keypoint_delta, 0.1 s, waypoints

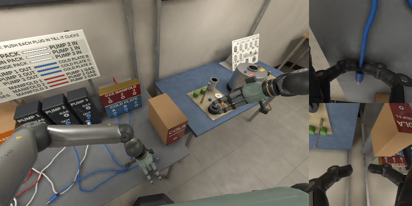R 329 409 404, -45 75 49, -74 0 -68, 25, tips 0 -23 129, 23 101 131, 0 20 130, -23 98 133. L -26 741 220, 26 96 3, -35 7 93, 1, tips 0 10 126, 23 -93 137, 0 -9 129, -23 -94 136. Base. Camera 740, 0 74 67, 100 0 0

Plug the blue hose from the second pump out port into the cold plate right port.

R500500500504500503497500497t500500500i500502498m500500500r500504496 L499500499502500495499500504t500483489i500506504m500529476r500507504 B500500500
